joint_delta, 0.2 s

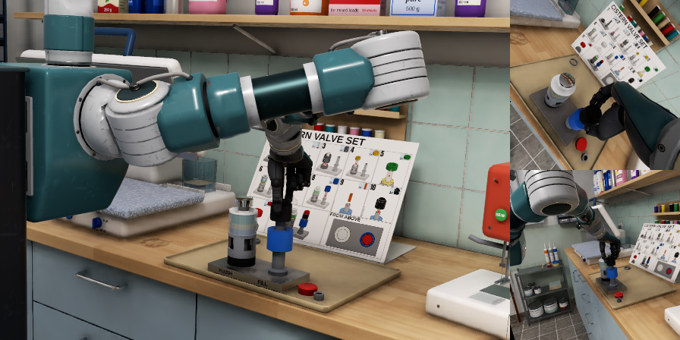R joints 118 54 -121 127 -115 50 -120, 486 -103 168, 1 0 -100, 92 39 1, 39, tips 14 20 124, 24 72 126, 7 75 126, -10 40 66, -21 39 59. Torso joints 759. Base. Camera -618 -880 469, 78 60 -17, 61 -79 4

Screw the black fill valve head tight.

R447441566520430709805482t501511498i499496498m499491498r500500498l500500498 T501 B500500500
